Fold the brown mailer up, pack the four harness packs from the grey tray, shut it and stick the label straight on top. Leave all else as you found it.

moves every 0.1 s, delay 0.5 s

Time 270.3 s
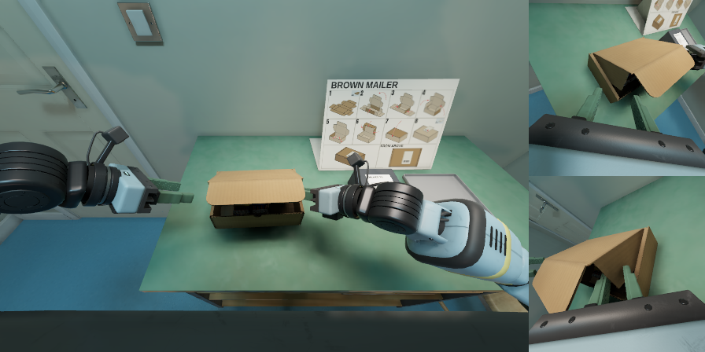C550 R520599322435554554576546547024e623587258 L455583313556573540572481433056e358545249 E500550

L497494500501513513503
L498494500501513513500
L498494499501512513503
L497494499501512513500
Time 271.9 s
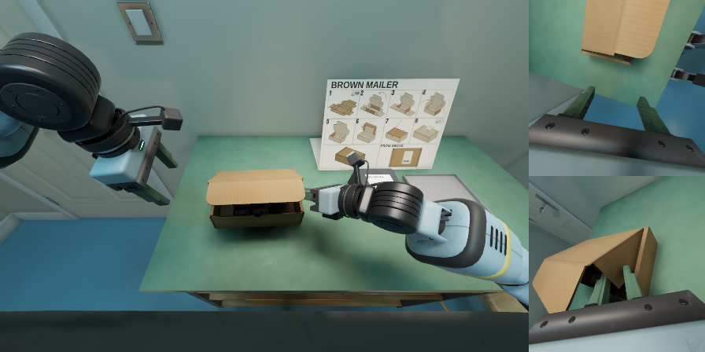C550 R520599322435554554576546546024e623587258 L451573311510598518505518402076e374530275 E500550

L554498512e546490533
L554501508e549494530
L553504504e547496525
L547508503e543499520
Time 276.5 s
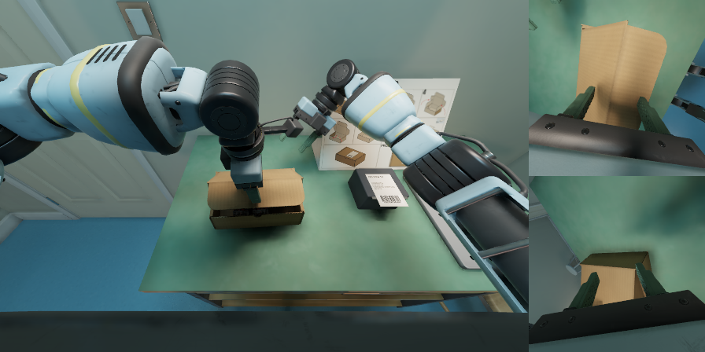C550 R519594362446581478584554491066e575557302 L495581317510598518505517402076e413529300 E500550

hold
hold
R500500500
hold
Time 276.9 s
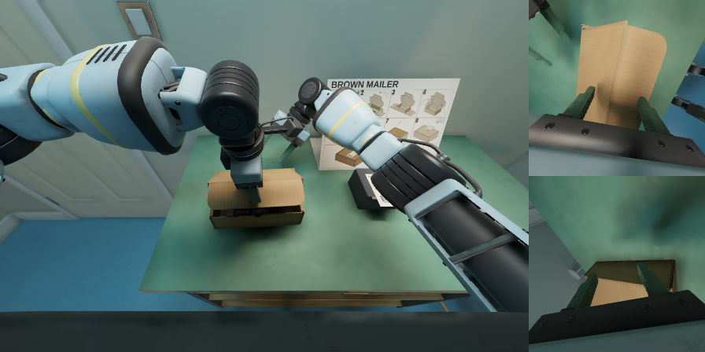C550 R500607360446581479584553486071e561562302 L495581317510598518505517402076e413529300 E500550

R498502499
R494509495
R490516491e502509497
R490518490e502509498
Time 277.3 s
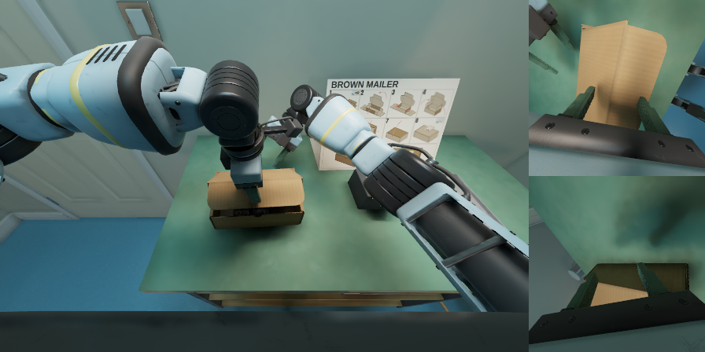C550 R499608360445581480584553486071e561563301 L495581317510598518504518402076e413529300 E500550

R491516490498499500500
R495513490497497500500
R498509492496495500500 L500503502500500500504
R500504496 L500509505
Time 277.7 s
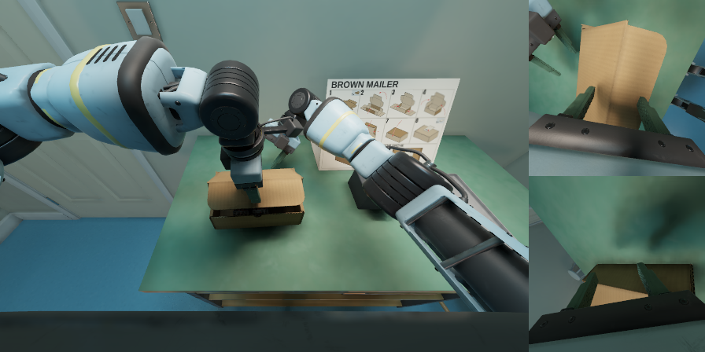C550 R497610359445581480584553486071e561564301 L495581317510598518504518402075e413529300 E500550

L500515508500499500500
L500517510
L500517511501499500492
L499517512
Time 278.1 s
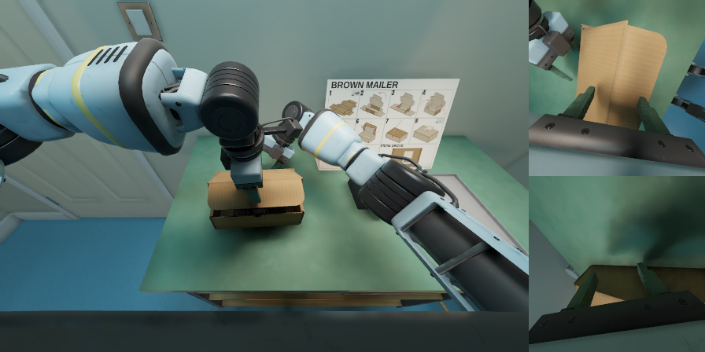C550 R494617355446581475584552487071e560568300 L495582317510598518504517402076e413529300 E500550

L499517513501500500492
L500517512
L500517510501500500507
L500518506503500500500
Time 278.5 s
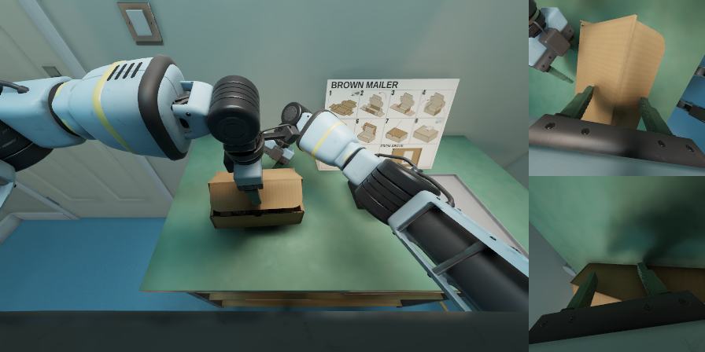C550 R494617354447580473584552488071e558567300 L495588321509598517505517402078e414533301 E500550

L499519501
L500516494501500499500e499505500
L500515490498500500500
L500510493497500500500
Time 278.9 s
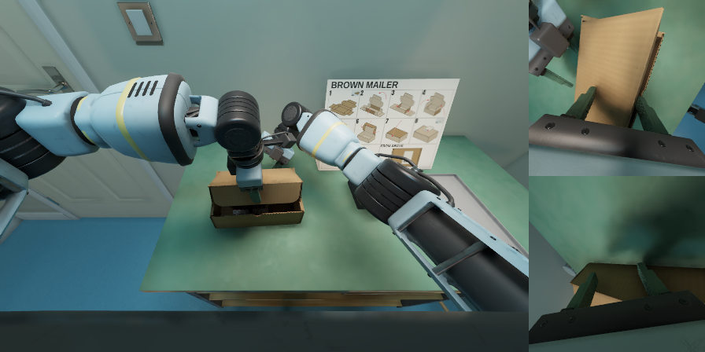C550 R494617354447580473585552488070e558567300 L495595325509598517505517402078e414538301 E500550

hold
hold
hold
L500502495495500500511
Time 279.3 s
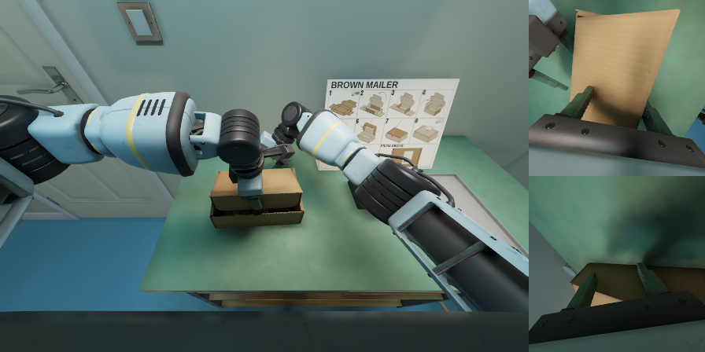C550 R494617354447580473585552488070e558567300 L495600324510597520505520402080e414539301 E500550

L500501492492500499525
L500501492491500499500
L500501494492500499508
L501506494494500500500
L500512494496500500500
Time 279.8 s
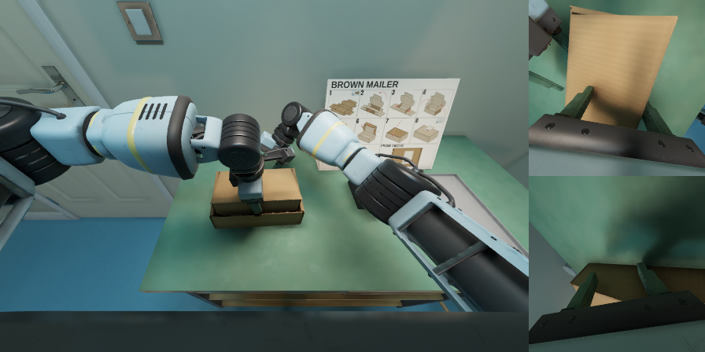C550 R494617354447580473584552488071e558567300 L495601324510598520505519402080e414540301 E500550

L500515495
L500515497
L500510497
hold
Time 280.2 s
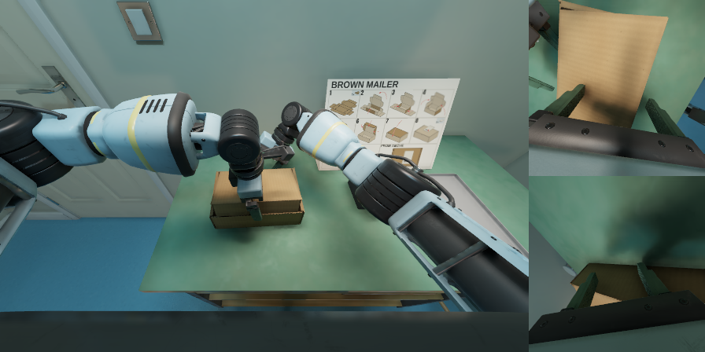C550 R494617354447580473584552488071e559567300 L495601320511599509506508400109e414542301 E500550

L500504498
hold
R500500502 L500502498
R502496508503502500500 L500495498
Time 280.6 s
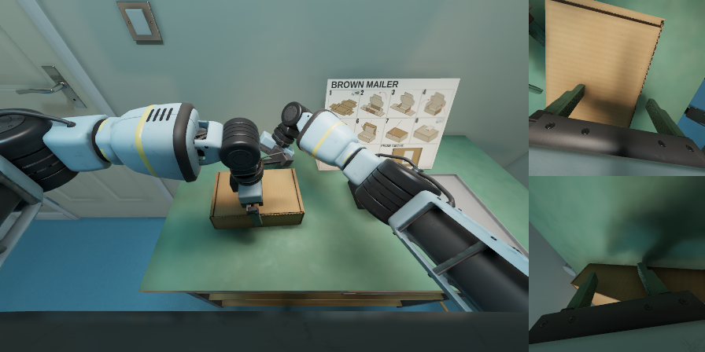C550 R494617354447580473584552488071e558567300 L495606320511599507506507400109e414544301 E500550

R503493514505504501500 L500488498
R504495510 L501488500
R501498503
hold
